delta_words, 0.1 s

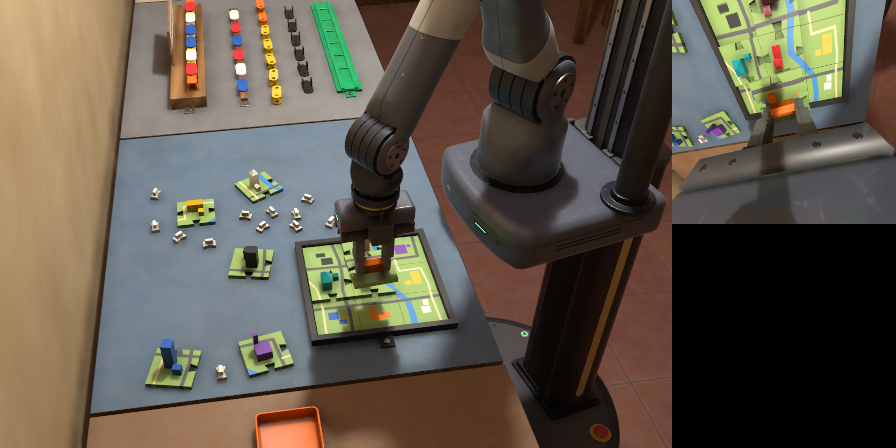R 52 809 864, 0 100 0, 97 0 23, 31. Base. Camera 1768, 0 64 76, 100 1 0

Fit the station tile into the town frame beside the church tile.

R right 14 down 20 near 18 cw 4 close 30 B500500500
